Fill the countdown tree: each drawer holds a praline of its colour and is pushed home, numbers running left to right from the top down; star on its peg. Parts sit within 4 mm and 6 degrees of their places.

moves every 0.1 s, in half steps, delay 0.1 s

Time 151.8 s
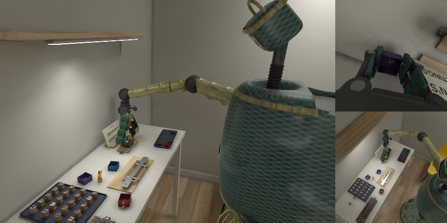C520 R431660623500600501476501403048e548578608

R584434473498546499500e589462538
R594452469497554500500e599472538
R597466466498556499500e598480533
R599474460497558498500e595484528
R594482454497560498500e587488522
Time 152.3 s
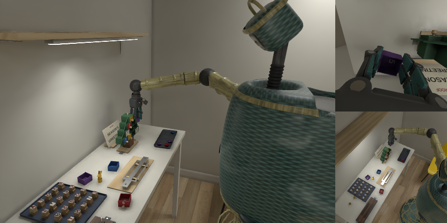C520 R455647615499600501433500425048e574570617

R586488445498562499500e578494517
R571492434498560499500e561498512
R553500417498560499500e538498506
R538506405497560498500e516498502
R518514395498556499500e491496498
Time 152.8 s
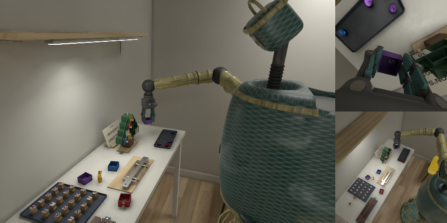C520 R472646598499600501405500468048e589569620

R503520391498550499500e471498495
R491524390498546499500e452496491
R483526391497544500500e440496486
R482534393497542500500e434502484
R483544404500538500500e438506485
